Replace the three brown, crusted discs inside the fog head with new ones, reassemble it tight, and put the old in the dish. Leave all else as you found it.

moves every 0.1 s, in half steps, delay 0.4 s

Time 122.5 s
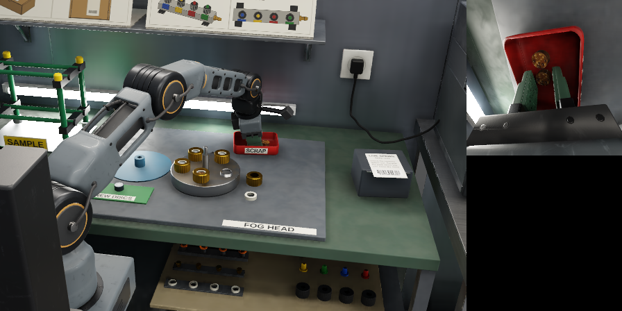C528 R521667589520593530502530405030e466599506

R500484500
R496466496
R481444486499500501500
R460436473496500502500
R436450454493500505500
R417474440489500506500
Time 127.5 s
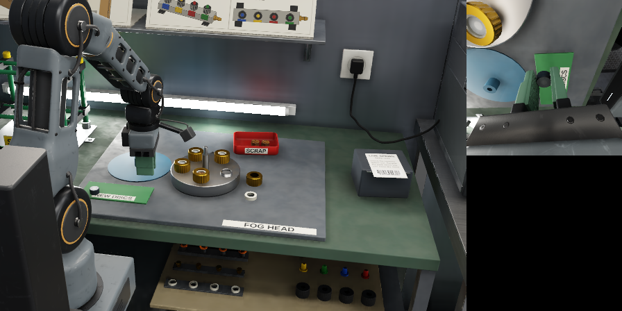C528 R462655529499600501499500400020e436556466

R595504531
R574504528
R544510517
R519518509
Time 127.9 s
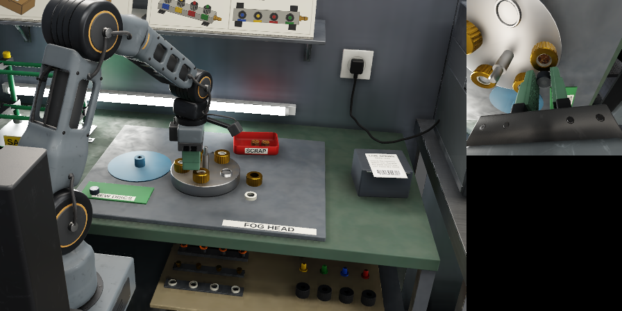C528 R488655533499600500499500400020e448561475

hold
R501504501
hold
hold
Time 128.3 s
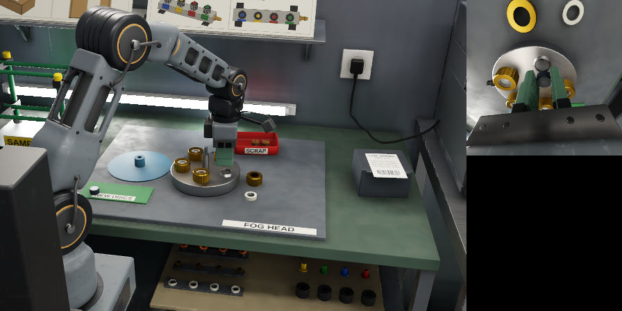C528 R501656538500600500499500400020e454566480

R500508500
R499514499
R500516500
R500512500
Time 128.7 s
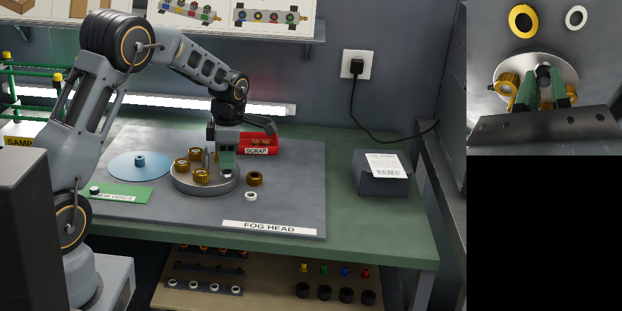C528 R502657538500600500499500400020e455566480

R500510500
R500508500
R500508500
R500508500
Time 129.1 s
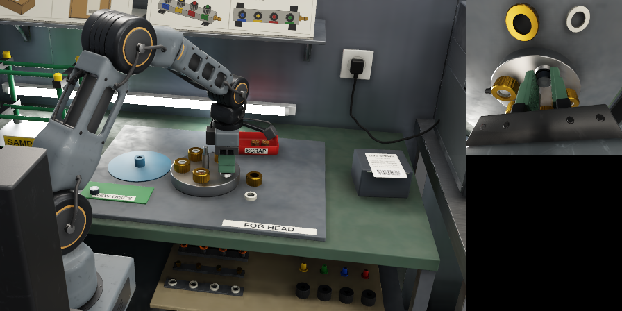C528 R502660538500600500499500400020e455567481

hold
hold
R500500500
hold
